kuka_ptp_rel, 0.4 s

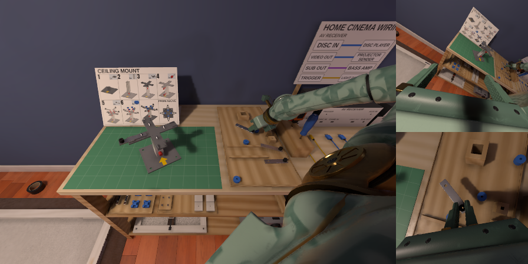R joints 31 107 -62 107 81 -25 -139, 382 -592 68, 49 -12 -87, -25 -97 -1, 14. L joints -31 46 82 140 -91 96 -30, 292 367 317, 67 -56 -49, -46 -83 32, 110. Torso joints 311. Base. Head -40 43. Camera 141 -53 530, 57 -47 -68, -64 -77 0

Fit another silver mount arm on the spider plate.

R: PTP_REL {A1 0.57, A2 0.14, A3 0.61, A4 2.23, A5 -3.44, A6 -2.16, A7 5.52}
R: GRIP(0.0)
